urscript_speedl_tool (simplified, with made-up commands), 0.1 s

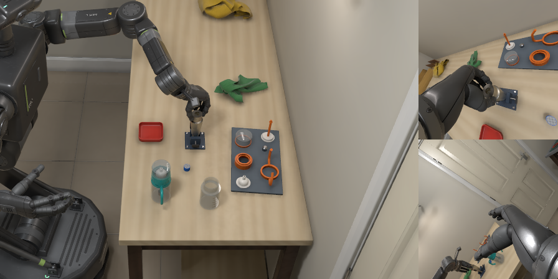R -311 1176 938, 73 -7 68, 69 3 -73, 96, tips 15 -12 123, 21 106 124, 4 106 125, -13 107 122, -28 104 102. L 54 1377 1413, 1 100 0, -77 0 -64, 28, tips 15 -25 124, 21 -68 125, 4 -68 125, -13 -63 121, -27 -65 109. Base. Camera 2356, 5 73 69, 100 -7 0

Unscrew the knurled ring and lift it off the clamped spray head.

right: speedl(in_tool([-0.001, 0.004, 0.003, 0.00, 0.00, 0.00]), a=5)
right: rq_move(0)
right: set_thumb([0.000, 0.000, 0.000])
right: set_index([0.000, 0.000, 0.000])
right: set_middle([0.000, 0.000, 0.000])
right: set_ring([0.000, 0.000, 0.000])
right: set_little([0.000, 0.000, 0.000])
left: speedl(in_tool([-0.006, -0.006, -0.002, 0.05, -0.07, -0.32]), a=5)
left: rq_move(216)
left: set_thumb([-0.010, 0.101, 0.020])
left: set_index([0.010, -0.070, 0.011])
left: set_middle([0.000, -0.040, 0.010])
left: set_ring([0.000, 0.000, 0.000])
left: set_little([0.000, 0.000, 0.000])
set_base([0.000, 0.000, 0.00])
